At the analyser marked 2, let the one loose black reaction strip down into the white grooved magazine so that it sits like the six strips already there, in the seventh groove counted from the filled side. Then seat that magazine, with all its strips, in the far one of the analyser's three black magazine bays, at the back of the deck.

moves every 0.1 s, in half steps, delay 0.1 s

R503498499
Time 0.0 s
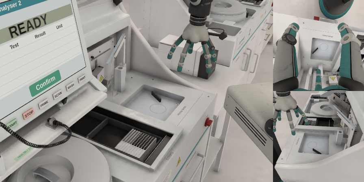C531 R560641542500600500403500474158t500410647i585472647m553573647r447573647l415472647e605512479

R501500498500508500500t500504500i496501500m498497500r502497500l504501500
R498504499500520500500t500507500i493502500m496494500r504494500l507502500
R494508504500536500500t500510500i491503500m494492500r506492500l509503500
R489512507500552500500t500510500i491503500m494492500r506492500l509503500
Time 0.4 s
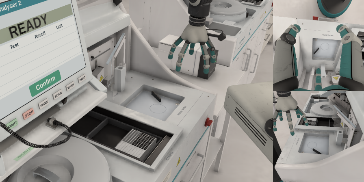C531 R560642543500600500401500485153t500416647i580474647m550568647r450568647l420474647e605513479

R487516508500568500500t500509500i490503500m494492500r506492500l510503500
R485522507502582501500t500506500i490504500m494491500r506491500l510504500
R481522510502590501500t500505500i490504500m494491500r506491500l510504500
R480522510499592502500t500505500i490504500m494491500r506491500l510504500
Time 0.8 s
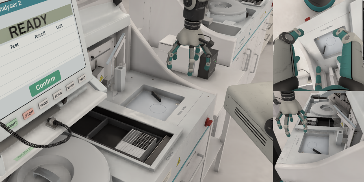C531 R556646545500600500408500540128t500426647i568478647m542558647r458558647l432478647e602515483

R480524510499594502500t500506500i490503500m493491500r507491500l510503500
R481524510500594500500t500507500i489503500m493491500r507491500l511503500
R482524508500592500500t500508500i489503500m493491500r507491500l511503500
R482522508502592501500t500509500i489503500m493491500r507491500l511503500
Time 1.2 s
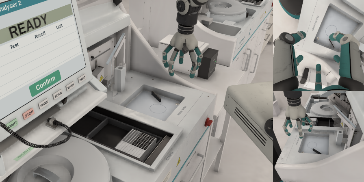C531 R551652547500600499458501591106t500434647i556482647m534547647r466547647l444482647e597520487

R481522510502594501500t500509500i489504500m493491500r507491500l511504500
R480524510500594500500t500509500i489504500m493491500r507491500l511504500
R480522510500592500500t500509500i489504500m493490500r507490500l511504500
R480522510502592501500t500510500i489504500m493490500r507490500l511504500
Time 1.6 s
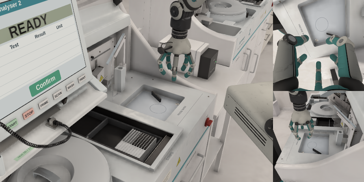C531 R546658550501600499529500596081t500445647i543486647m526537647r474537647l457486647e593524491

R481522510502594501500t500510500i489504500m493490500r507490500l511504500
R481524510501594503500t500511500i488504500m493490500r507490500l512504500
R481524510501592503500t500511499i488503499m493490499r507490499l512503499
R481522510500592500500t500511499i489503499m496495499r504495499l511503499
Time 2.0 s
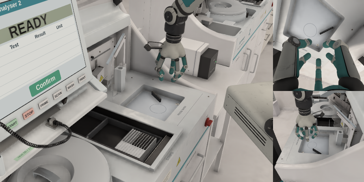C531 R541663553500600500585500553053t500458647i530491647m518525647r482525647l470491647e588529495

R482522508500594500500t500511500i494502500m496495500r504495500l506502500
R482524508500594500500t500511500i496501500m497496500r503496500l504502500
R485524507502586501500t500511500i498501500l502501500
R488522504502578501500t500504498i492503497m495493497r505493497l508503497
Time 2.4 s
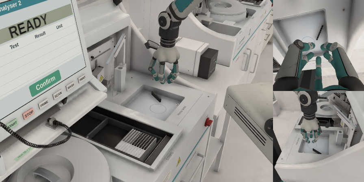C531 R536669555500600499599500485034t500472647i522493647m513519647r486519647l478493647e584535498

R490532503500554500500t500513493i479507488m487482488r513482488l521507488
R494552504500524500500t500502500i501500500m501500500r499500500l500499500
R497556503t500502500i499500499m499498499r501499499l501500499
R500546500501502503500t500506497i492503495m494492494r506492494l508503495
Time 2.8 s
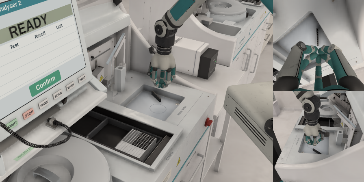C531 R534679556501600500588499453015t500480644i513496643m508511643r492511643l488495643e581542502

R503526499t500498502i506498503m504505503r496505503l493498503
R503508497t500499502i502499502m501502502r499502502l498500502
Rt500504499i496503497m497496497r503496497l504503497
Rt500498502i506499503m503505503r497505503l494499503
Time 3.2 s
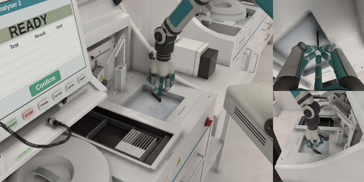C531 R534684556500600500588500453018t500480645i515495644m509512644r491513644l485495644e579546504

Rt500497502i507498503
Rr495507504l491497504
hold
R505496498
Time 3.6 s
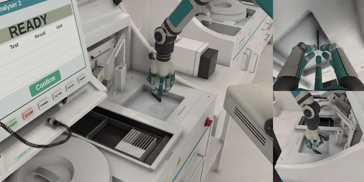C531 R533684556500600500588500453025t500479647i519494646m512516647r488517647l480494646e579546504

Rm501501500
hold
hold
R501510498500496500500t500498500i502499500m501501500r499501500l499499500
R501524496501494498500
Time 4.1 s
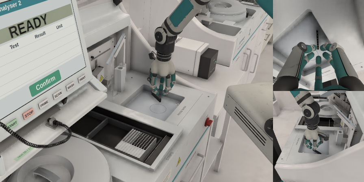C531 R534684556499600500588500453027t500479647i520494646m513517647r488517647l479493646e579545504

R502528494t500499500l499500500
R501524496500498500500r499501500
R501522498
R503518499
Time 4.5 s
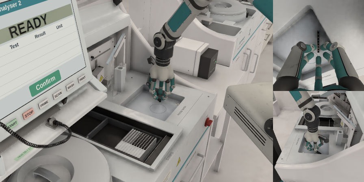C531 R534690556501600500590499456029t500477647i522493646m513518647r487518647l479493646e577549505

R503508499
hold
hold
Rt500504500i497501500m498497500r502497500l503501500
Rt500505500i496502500m497495500r503496500l504501500
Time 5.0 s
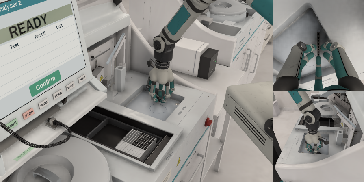C531 R534692556500600500590500456030t500477647i522493646m513518647r486519647l479493646e577551506

Rt500505500m497495500r503496500l505501500
Rt500505500i496502500m496495499r503496500l505501500
Rt500505500i496501500m496495499r503496500l505502500
Rt500505500i495501500m496495500r503495500l505502500
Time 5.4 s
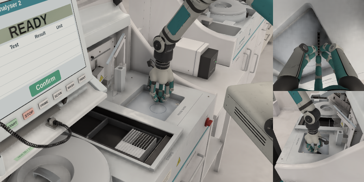C531 R534692556500600500590500456019t500483647i518495646m510513647r489515647l483494647e577551506

Rt500500499i500499500r501499500l505502500
Rm497496500l505502500
R503500499m499499499l505502500
Rl506502500
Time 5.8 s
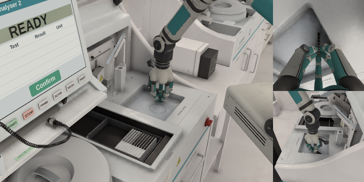C531 R534692556500600500590500456013t500484647i518495647m507509647r490513648l488496647e577551506

Ri498500499m498498499r502497499l503501499
Rt500505498i492502496m495493496r505493496l506502495
Rt500508496i488504494m491489493r508489493l511504492
Rt500510495i486504493m490488491r509488491l513505490
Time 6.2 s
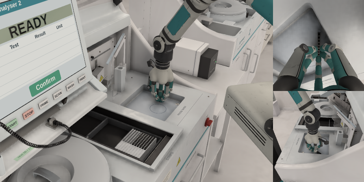C531 R534692556500600500590500456011t500484646i517495646m507508647r492512647l491497647e577551506

Ri489502494r508490492l513506491
Rr507491493
Ri490501495l511506493
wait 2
R503478499
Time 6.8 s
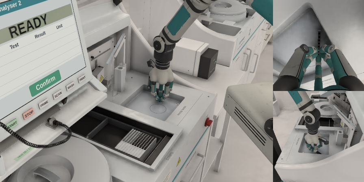C531 R534692556500600500590500456008t500486646i514497645m506506646r493510646l492496646e577551506

R503456497i490500495m489490492l511507493
R503446492
R500446489500494500500
R498460487500472500500
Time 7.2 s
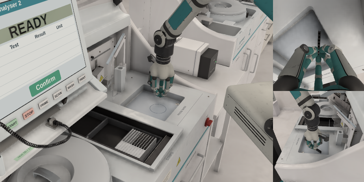C531 R534685555500600500590500456008t500486646i514496645m506506646r493510646l492496646e578546503

R497478484500450500500
R495488477498430499500i489499495m489490491r507491494l510508492
R491488471500414500500
R491490465500408500500
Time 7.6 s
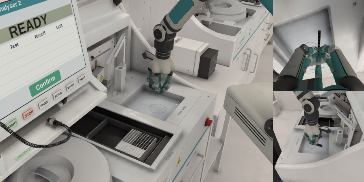C531 R532679552500600500600500490007t500486646i514496645m506506646r493510646l492496646e579541500

R494492464500406500500
R491492465499406502500
R492492463497406501500
R492492463498406499500t500509495i490498495m488490491l510508493
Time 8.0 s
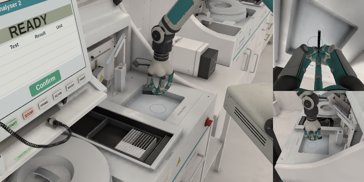C531 R530678544500600500581500558007t500486646i514496645m506506646r492510646l492496646e578538496

R492492463500406500500
R492494463499406502500
R492496463499404504500
R493496466499404504500
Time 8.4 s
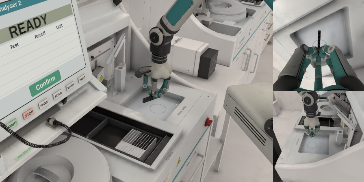C531 R528677536500600500522500598007t500486646i514496645m506506646r492510646l492496646e577536492

R494498464499406502500
R492498463499406502500i490497495m488490490l510509493
R491498465499406504500
R491496465499406504500
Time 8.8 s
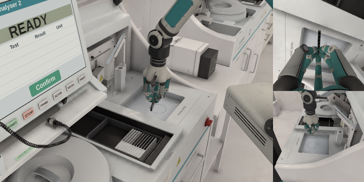C531 R525676528499600499451501587007t500486646i514496645m506506646r492510646l492496646e576534489

R491496465499406502500
R492498463499404502500
R492498463501404504500i490496496l509509493
R494498464501406504500
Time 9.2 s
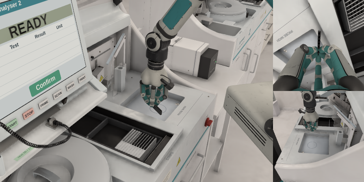C531 R523676520498600497405500531007t500486646i514496645m506506646r492510646l491496646e575533485

R494498464501406504500
R492498463502406507500
R491496465502406507500
R491496465500406506500
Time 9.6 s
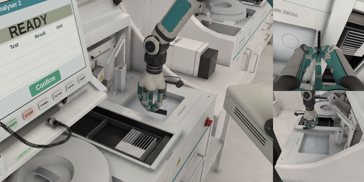C531 R521676512497600496408496460007t500486646i514496646m506506646r492510646l491496646e574532482

R492498463500406506500
R492498463502406507500
R493496466502410505500
R494496470501424504500i490495495m487491490
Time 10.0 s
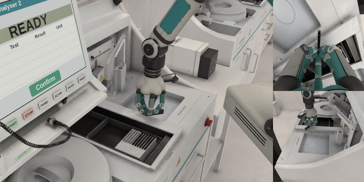C531 R518676505496600494458493409007t500486646i514496646m506506646r492510646l491496646e573531478

R495498477501440504500
R499498485501458503500
R500498489501474503500
R502498494499486502500
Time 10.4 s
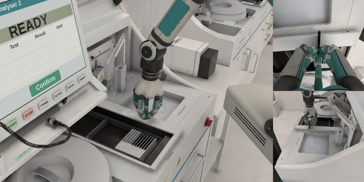C531 R516676500496600493505494400007t500486646i514496645m505506646r492510646l491496646e572530476

Rt499510494i491495496
hold
hold
R491498478
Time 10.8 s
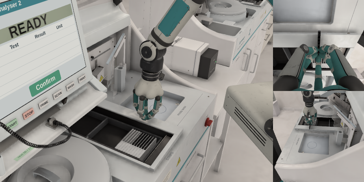C531 R516676499496600493511493401007t500486646i514496645m505506646r492510646l491497646e572530476

R478498456500498500500
R467496437t499510494l508509493
R460496426500498500500
R459496424499496502500
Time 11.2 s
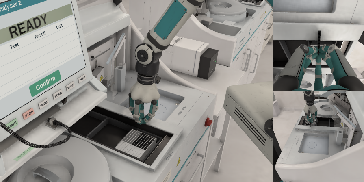C531 R512676491496600493512493401007t500486645i514496645m505506646r492510646l491497646e569531471

R465500430
R478512454
R490522480
R498516495
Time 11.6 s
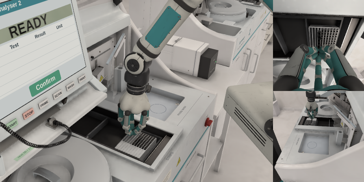C531 R504677476496600493514493401007t500486645i514496645m505506646r492510646l491497646e565532464

R503504499
hold
hold
R504504499501498503500
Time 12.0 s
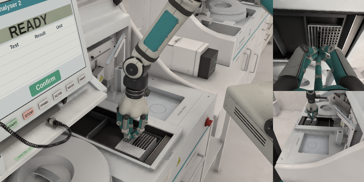C531 R503679476496600492514493401007t500486645i514496645m505506646r492510646l491497646e563534464

R504512501
R504514501
R503510499
R505506498
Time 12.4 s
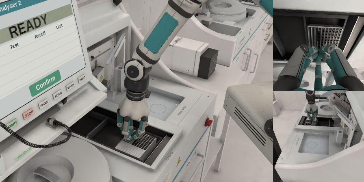C531 R503682476495600493515494401007t500486645i514496645m505506646r492510646l491497646e563535465

R508504496
R508502496
R508500496
hold
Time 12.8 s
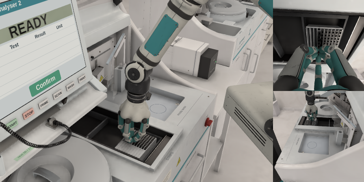C531 R504683476495600493515494401007t500486645i514496645m505506646r492510646l491497646e562536465

R503500499
R500504500
R497504501
hold
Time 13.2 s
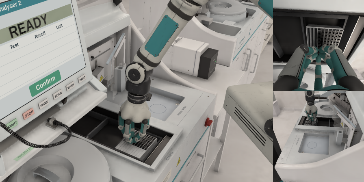C531 R505684476495600493515494401007t500486645i514496645m505506646r492510646l491497646e562536465

hold
hold
R506498502
R508498507
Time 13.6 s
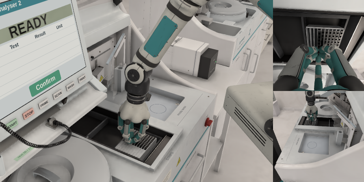C531 R504684476495600493515494401007t500486645i514496645m505506646r492510646l491497646e562536465

R507498509t499509495r508490493l508509495
R507498509
R506498506t499509495l509509494
R505498504t499507496i494499498m491493493r506492495l507506495
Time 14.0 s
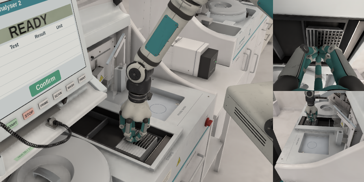C531 R505684478495600493515494401007t500486645i514496645m505506646r492510646l491497647e562536466

Rt500502499i498499499m497498498r502497498l502502498
Rt500499500i500499500m500501500r500501500l499500500
Ri500499500
Rt500499500i500499500m500501500r499501500l499500500
